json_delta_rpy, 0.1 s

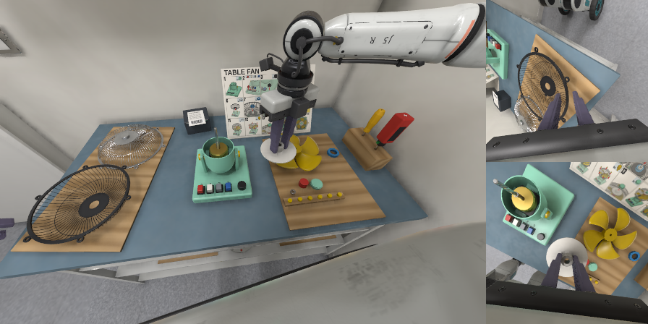R 447 -214 202, -1 -1 -100, 24 -97 0, 27. L 446 549 98, 27 -47 -84, -41 73 -54, 29. Base. Head -15 50. Camera 144 -21 534, 62 -17 -76, -27 -96 0

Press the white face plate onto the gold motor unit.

{"right": {"position": {"x": 5.8, "y": 25.9, "z": 12.5}, "grip": 0.12}}
